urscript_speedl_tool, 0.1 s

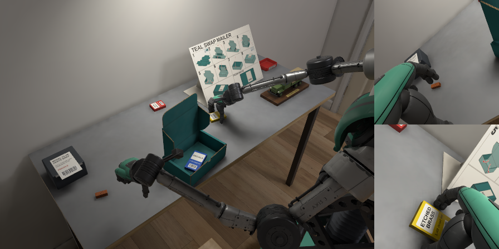R 139 905 1114, 0 100 1, -43 -1 90, 73, tips 14 3 124, 24 90 125, 7 91 125, -10 40 67, -22 39 60. L -153 757 600, -6 100 7, 61 9 -79, 81, tips 15 1 124, 24 -95 125, 7 -95 125, -10 -40 66, -21 -39 60. Base. Camera 919, 0 65 76, 100 0 0

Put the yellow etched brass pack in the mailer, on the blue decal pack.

speedl(in_tool([0.000, 0.001, -0.015, 0.00, 0.00, 0.00]), a=5) # right
rq_move(108) # right
set_thumb([0.001, 0.047, 0.000]) # right
set_index([0.000, -0.048, 0.000]) # right
set_middle([0.000, -0.047, 0.000]) # right
set_ring([0.000, 0.000, 0.000]) # right
set_little([0.000, 0.000, 0.000]) # right
speedl(in_tool([0.000, 0.000, 0.000, 0.00, 0.00, 0.00]), a=5) # left
rq_move(39) # left
set_thumb([0.000, 0.000, 0.000]) # left
set_index([0.000, 0.000, 0.000]) # left
set_middle([0.000, 0.000, 0.000]) # left
set_ring([0.000, 0.000, 0.000]) # left
set_little([0.000, 0.000, 0.000]) # left
set_base([0.000, 0.000, 0.00])
